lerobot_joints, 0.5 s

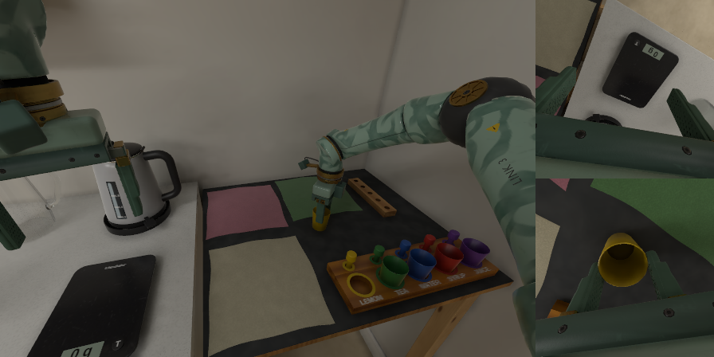R joints -50 139 21 75 -67 66 -42, 552 -437 937, 1 -1 -100, 50 -86 2, 51. L joints 134 19 -98 89 -96 116 -150, 453 58 1183, 0 0 -100, 0 100 0, 110. Torso joints 301. Base. Head -28 30. Camera 161 -43 1361, 76 -41 -50, -47 -88 0
{"right_j1.pos": -49.5, "right_j2.pos": 138.9, "right_j3.pos": 21.1, "right_j4.pos": 74.5, "right_j5.pos": -67.4, "right_j6.pos": 66.5, "right_j7.pos": -42.0, "right_grip.pos": 46, "left_j1.pos": 134.1, "left_j2.pos": 18.8, "left_j3.pos": -98.3, "left_j4.pos": 88.5, "left_j5.pos": -95.6, "left_j6.pos": 116.1, "left_j7.pos": -150.0, "left_grip.pos": 100, "t1.pos": 300.6, "forward.pos": 0.0, "left.pos": 0.0, "turn_left.pos": 0.0, "pan.pos": -28.0, "tilt.pos": 30.0}

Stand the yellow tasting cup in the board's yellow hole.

{"right_j1.pos": -41.0, "right_j2.pos": 136.5, "right_j3.pos": 21.1, "right_j4.pos": 80.0, "right_j5.pos": -72.2, "right_j6.pos": 73.0, "right_j7.pos": -41.2, "right_grip.pos": 43, "left_j1.pos": 133.9, "left_j2.pos": 18.8, "left_j3.pos": -98.3, "left_j4.pos": 88.6, "left_j5.pos": -95.6, "left_j6.pos": 116.0, "left_j7.pos": -149.9, "left_grip.pos": 100, "t1.pos": 301.6, "forward.pos": -0.1, "left.pos": 0.0, "turn_left.pos": 0.0, "pan.pos": -28.0, "tilt.pos": 30.0}
